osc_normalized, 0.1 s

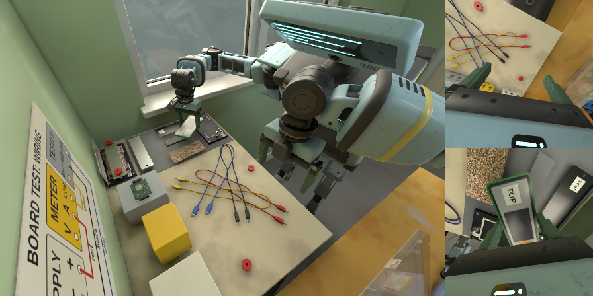R 406 -429 65, -1 0 -100, 47 -88 0, 72. L 469 74 233, 0 0 -100, 0 100 0, 110. Base. Camera 781 206 606, -48 -54 -69, -74 67 0

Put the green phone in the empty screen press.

[-0.069, 0.007, 0.002, 0.005, -0.006, 0.206, -0.20, 0.000, 0.000, 0.000, 0.000, 0.000, 0.000, -1.00, 0.000, 0.000, 0.000]
